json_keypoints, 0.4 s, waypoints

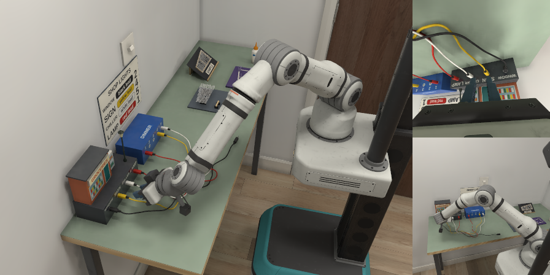R 600 451 85, 72 -24 -65, 32 95 1, 22. Camera 233 1211 971, 17 -75 -64, -97 -23 1
{"arm": {"points": [514.3, 479.1, 163.3, 593.7, 430.8, 84.6, 607.1, 470.5, 84.9]}}

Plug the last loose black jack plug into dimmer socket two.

{"arm": {"points": [480.5, 419.3, 164.9, 538.7, 347.5, 84.9, 566.4, 384.1, 85.4]}}
